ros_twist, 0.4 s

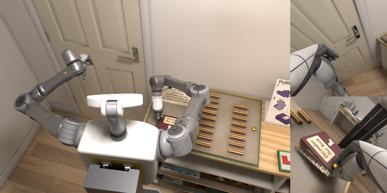R 520 -99 89, 0 0 -100, -99 -12 0, 14, tips 16 36 134, 26 68 136, 6 65 135, -11 44 68. L 585 337 397, 0 0 -100, -100 0 0, 104, tips 9 10 133, 25 -112 135, 7 -113 135, -11 -113 131. Base. Camera -467 -243 1523, 61 14 -78, 15 -99 -6

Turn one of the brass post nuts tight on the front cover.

right_twist: {linear: {x: 0.003, y: -0.002, z: -0.001}, angular: {x: 0.01, y: 0.00, z: -1.51}}
right_gripper: {position: 0.000}
right_thumb: {thumb_x: 0.000, thumb_y: -0.006, thumb_z: 0.007}
right_index: {index_x: 0.001, index_y: 0.001, index_z: 0.003}
right_middle: {middle_x: 0.001, middle_y: 0.002, middle_z: 0.001}
right_ring: {ring_x: 0.000, ring_y: 0.003, ring_z: -0.009}
left_twist: {linear: {x: 0.000, y: -0.001, z: 0.000}, angular: {x: 0.00, y: 0.00, z: 0.00}}
left_gripper: {position: 0.104}
left_thumb: {thumb_x: 0.000, thumb_y: 0.000, thumb_z: 0.000}
left_index: {index_x: 0.000, index_y: 0.000, index_z: 0.000}
left_middle: {middle_x: 0.000, middle_y: 0.000, middle_z: 0.000}
left_ring: {ring_x: 0.000, ring_y: 0.000, ring_z: 0.000}
cmd_vel: {linear: {x: 0.000, y: 0.000}, angular: {z: 0.000}}
